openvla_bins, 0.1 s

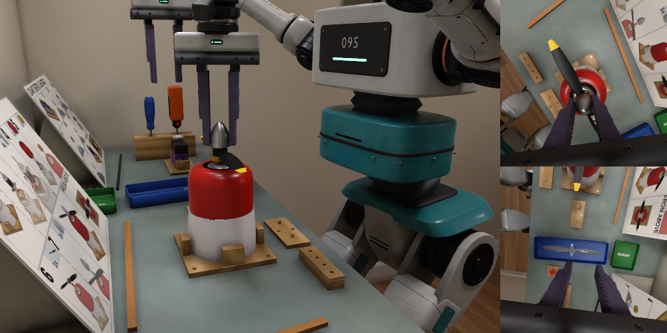R -182 -195 914, 0 96 28, -94 10 -32, 42. L -50 -49 697, 0 96 29, -100 0 0, 31. Base. Camera 360, 0 -96 -28

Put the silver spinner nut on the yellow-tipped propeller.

128 128 128 128 128 128 83 128 128 128 128 168 140 0 128 128 128
